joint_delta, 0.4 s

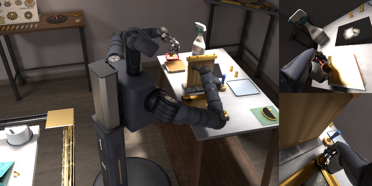R joints 58 16 -57 93 28 -89 51, 602 -20 803, 0 0 -100, 99 11 0, 24, tips 8 27 124, 23 67 126, 4 66 125, -13 63 122, -28 66 109. L joints 93 60 -96 76 79 -52 23, 660 417 850, -1 0 -100, -100 -2 1, 40, tips 15 -20 124, 21 -74 126, 4 -74 125, -12 -69 122, -28 -71 109. Torso joints 554. Base. Camera -561 -975 1887, 44 67 -60, 83 -56 -2

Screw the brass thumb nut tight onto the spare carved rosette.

R529524528540574489417517t506492500i499508499m500509500r500513500l500512500 L449424544254595529310485t502485498i500509498m500506498r500499500l500500500 B500500500
